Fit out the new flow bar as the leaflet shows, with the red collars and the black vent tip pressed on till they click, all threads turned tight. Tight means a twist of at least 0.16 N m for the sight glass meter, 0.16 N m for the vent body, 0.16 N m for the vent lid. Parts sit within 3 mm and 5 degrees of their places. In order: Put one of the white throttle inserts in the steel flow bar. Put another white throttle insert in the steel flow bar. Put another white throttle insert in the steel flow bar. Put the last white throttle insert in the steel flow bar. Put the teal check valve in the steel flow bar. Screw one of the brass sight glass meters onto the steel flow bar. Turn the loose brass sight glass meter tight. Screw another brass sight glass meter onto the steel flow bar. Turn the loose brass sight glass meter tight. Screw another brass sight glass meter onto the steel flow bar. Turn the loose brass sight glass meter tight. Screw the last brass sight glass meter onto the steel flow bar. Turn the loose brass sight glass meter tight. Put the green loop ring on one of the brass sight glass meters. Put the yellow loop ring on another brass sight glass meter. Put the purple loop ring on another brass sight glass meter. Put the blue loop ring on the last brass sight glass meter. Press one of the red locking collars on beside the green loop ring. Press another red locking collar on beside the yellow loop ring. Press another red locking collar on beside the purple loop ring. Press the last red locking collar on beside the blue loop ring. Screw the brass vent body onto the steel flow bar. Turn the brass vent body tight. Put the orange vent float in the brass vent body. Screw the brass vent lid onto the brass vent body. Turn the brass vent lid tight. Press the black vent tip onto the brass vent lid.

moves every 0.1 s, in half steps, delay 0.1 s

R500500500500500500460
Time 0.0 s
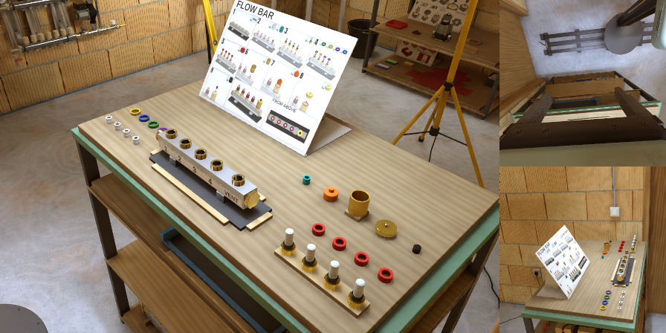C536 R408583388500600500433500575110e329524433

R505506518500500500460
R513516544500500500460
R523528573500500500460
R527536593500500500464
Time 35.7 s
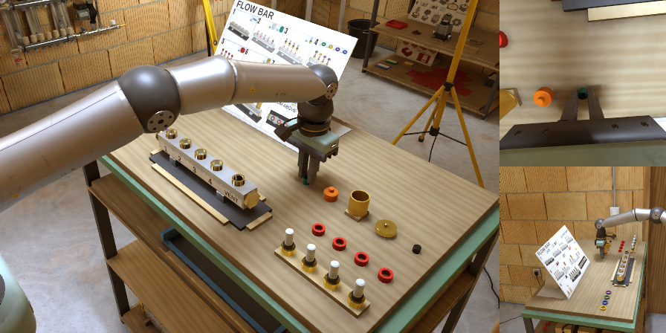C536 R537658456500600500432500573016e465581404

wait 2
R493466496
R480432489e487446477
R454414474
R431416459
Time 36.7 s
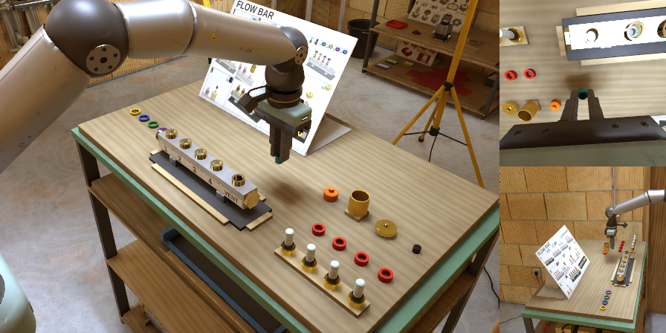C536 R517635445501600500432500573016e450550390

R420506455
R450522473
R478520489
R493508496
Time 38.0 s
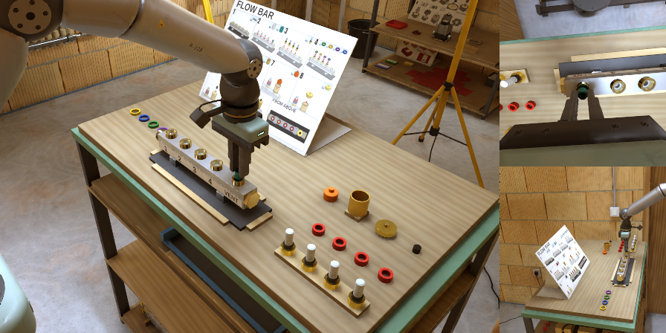C536 R499638435500600500432500573016e438538383

R499512502
R500514500
R500512500
hold
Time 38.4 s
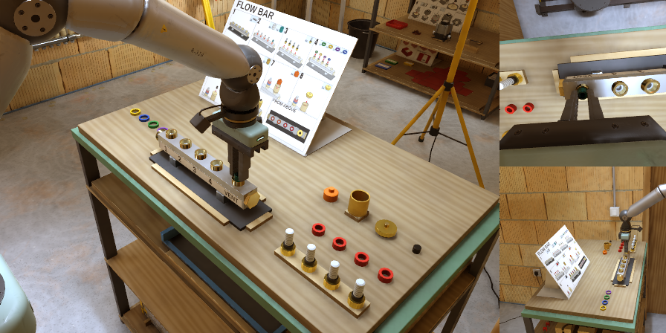C536 R498641435500600500432500573016e439538383

hold
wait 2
R500500500500500500510
hold
hold
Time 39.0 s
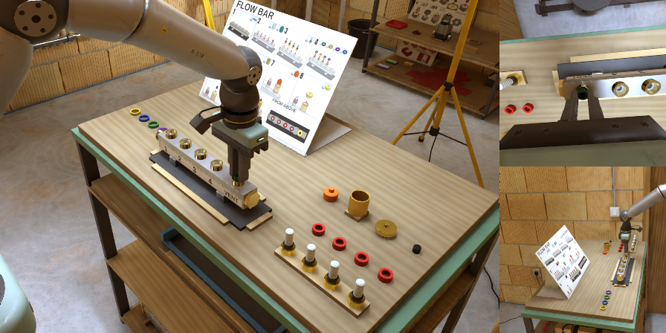C536 R498641435500600500432500573025e439538383

hold
R500498500
R506484494
R514468482
R531468457e499496470
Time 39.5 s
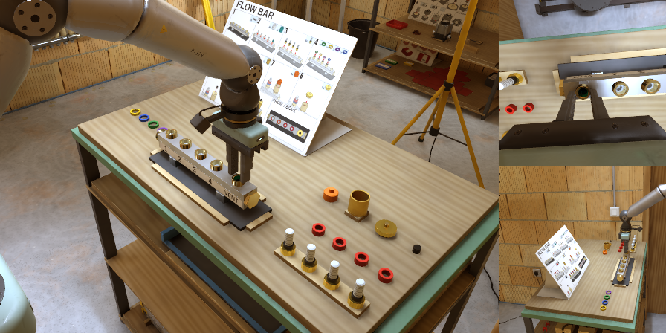C536 R499640435500600500432500573026e439538383

R547480431500500500514
R559494416
R562504413
R561514415
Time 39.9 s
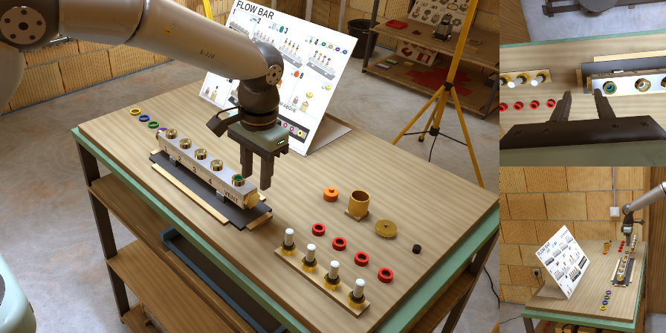C536 R508635421500600500432500573040e440538376

R558524418
R544530436
R530530459
R515520480
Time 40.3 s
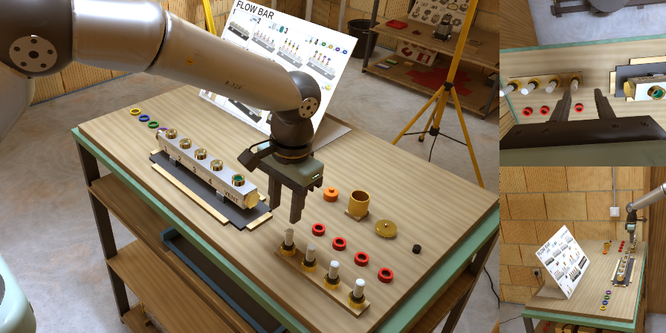C536 R520640404500600500432499573040e446543369

R504508493
hold
hold
hold
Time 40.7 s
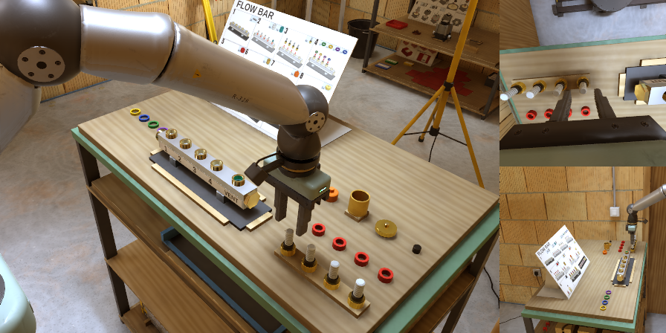C536 R522642402500600500432500573040e448544369

hold
R500522500
R500544500
R500556500
R500556500
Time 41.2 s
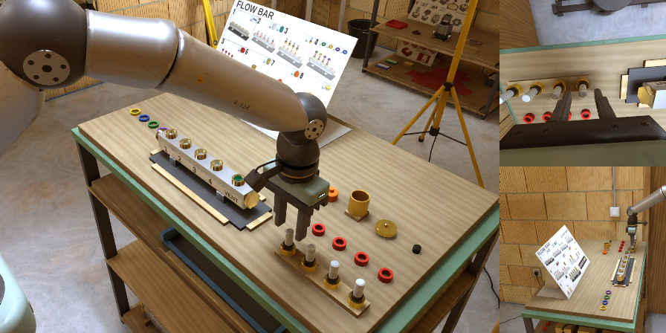C536 R522647402500600500432500573040e449546369

R500550500e520520496
R500536500
R500518500
R497506501
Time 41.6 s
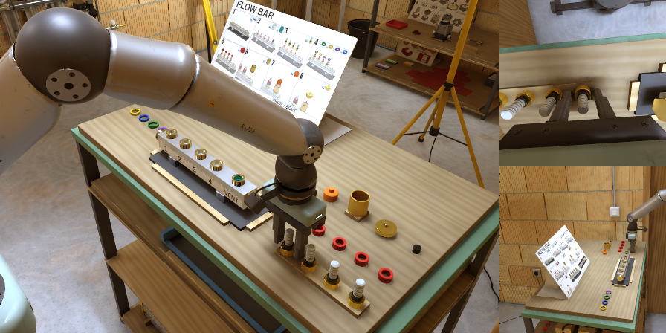C536 R522657402500600500432500573040e453550369

hold
R500500500500500500460
hold
R500500500
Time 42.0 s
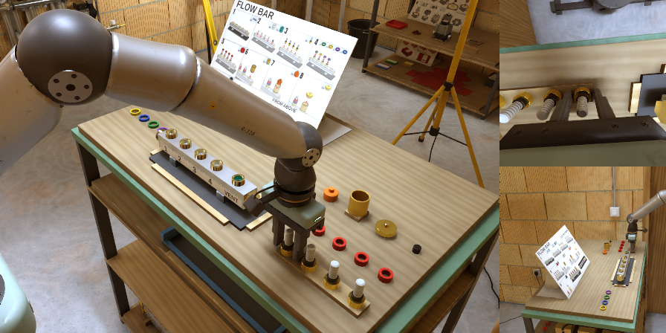C536 R522658402500600500432500573039e454550369

hold
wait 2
R500470500500478500500
R496438505500452500500
R480420523500424500500
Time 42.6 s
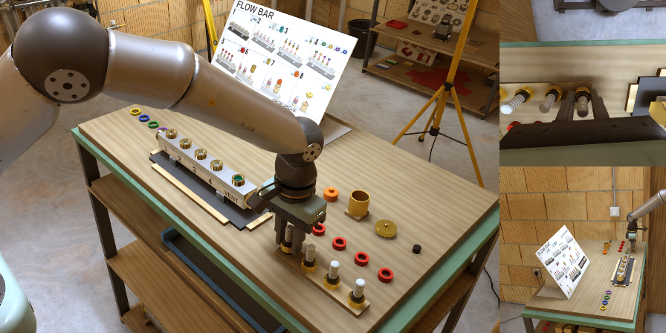C536 R522654402500600500424500565027e453549368

R465418543500402500500
R448430563500394500500
R436446574500394500500
R431460583500394500500e480484502
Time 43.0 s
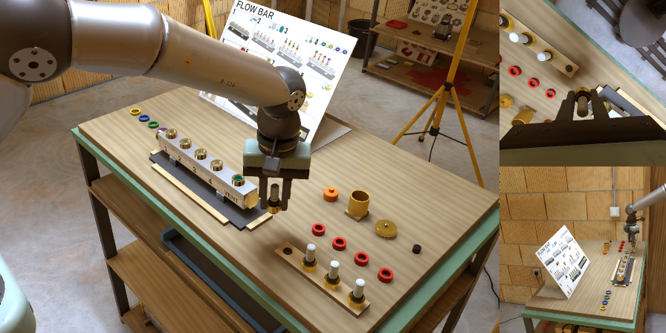C536 R513638413500600500400500498027e446542366

R428470586500392500500e489492503
R428478586499392502500
R427482588500394500500
R425488589500394500500
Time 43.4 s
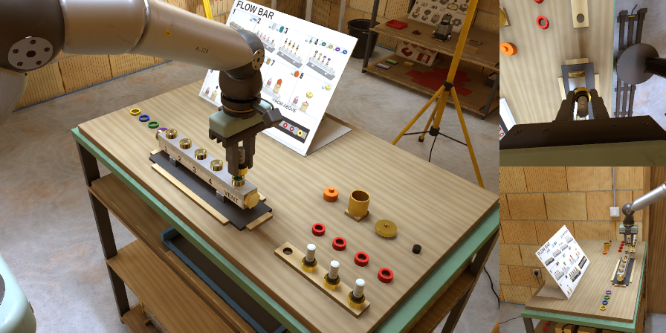C536 R497632432500600500433500425027e442540367

R425492589500392500500
R427498590499394502500
R427500588501394503500e531528529
R427504588502394501500e533532534
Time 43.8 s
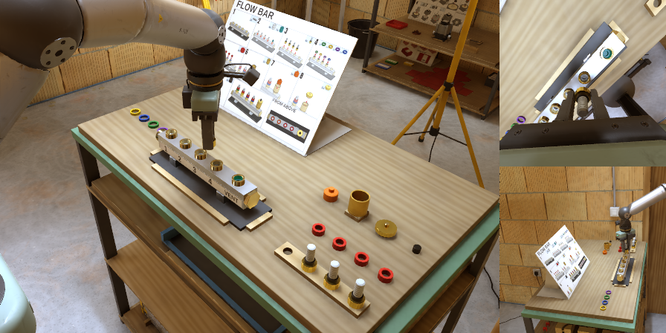C536 R483630449500600499499499400027e444542373

R425508587502396501500e532536544
R425514587500406500500
R434520582500422500500
R449526561500444500500
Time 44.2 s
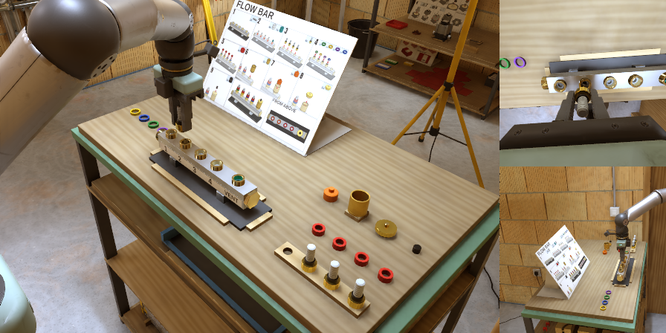C536 R465633470500600500574500433027e451549382

R467528538502462501500
R484518516502480501500
R496506505
hold
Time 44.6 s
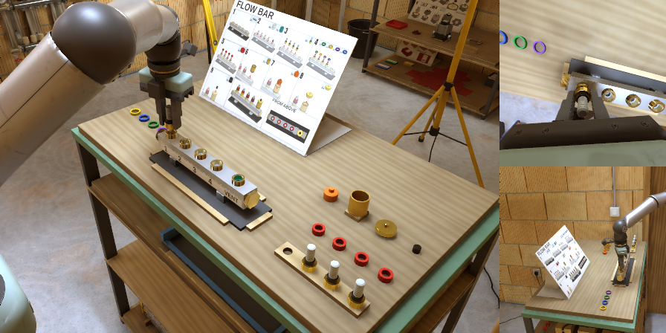C536 R459637478500600500588500453027e454554390

hold
R501502498
R501504498
R500506500
R500506500
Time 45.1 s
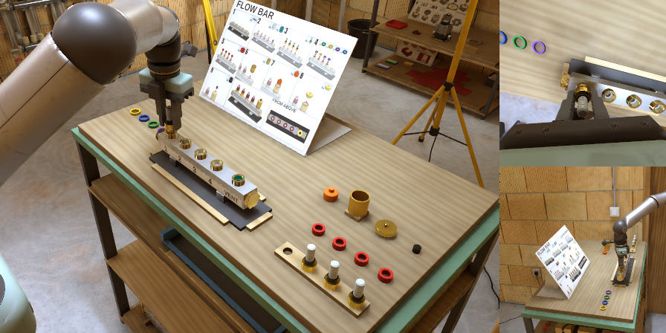C536 R459638478500600500588500453027e454555390

R500506500
R500506500
R500508500
R500506500
